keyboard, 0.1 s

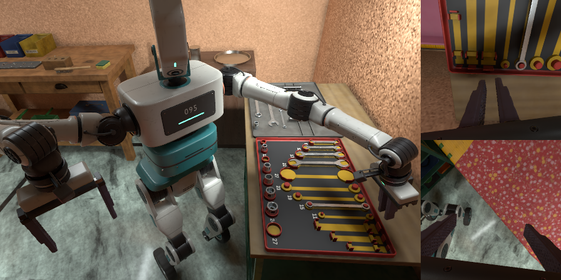R -327 529 348, 0 100 0, -80 0 -60, 128. L 495 691 479, 26 97 3, -12 0 99, 18. Base. Camera 787, -3 63 78, 100 5 0

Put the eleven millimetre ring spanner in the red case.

L> a2 w8 q1 z4
